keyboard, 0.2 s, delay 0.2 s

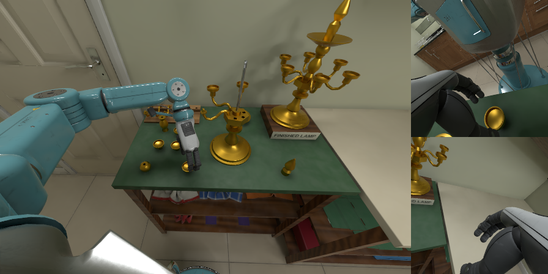R 452 194 100, -9 99 10, 76 0 65, 52, tips 15 13 124, 24 80 125, 6 80 125. L -60 424 302, -6 100 -7, -49 3 87, 60, tips 15 -9 125, 24 -85 126, 7 -85 126. Base. Camera 489, 0 72 69, 100 0 0

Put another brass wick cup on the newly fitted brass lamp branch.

R> x1 L> a1 f12 s1 x9 thumb 0 -5 0 index -1 1 0 middle 0 1 -1
